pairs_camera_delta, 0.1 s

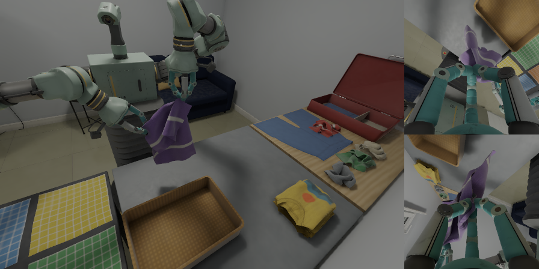R -209 -17 596, 56 50 66, -34 -59 73, 2, tips 0 -6 148, 7 7 149, -8 7 148. L -66 -131 583, -8 79 61, 20 61 -76, 0, tips 0 10 143, 5 -2 141, -7 -4 142. Base. Camera 1492, 8 -79 -61

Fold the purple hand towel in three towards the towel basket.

R: position x=-13 y=-2 z=-19 rotation rx=-1.5 ry=-4.8 rz=+2.7 grip=+46 thumb thumb_x=+0 thumb_y=+33 thumb_z=-25 index index_x=-38 index_y=-25 index_z=-39 middle middle_x=+37 middle_y=-23 middle_z=-37 | L: position x=-3 y=+8 z=+4 rotation rx=+0.4 ry=-3.1 rz=-2.4 grip=+21 thumb thumb_x=+0 thumb_y=-20 thumb_z=-14 index index_x=-23 index_y=+13 index_z=-20 middle middle_x=+26 middle_y=+15 middle_z=-23 | base forward=+0 left=+0 turn_left=+0.0
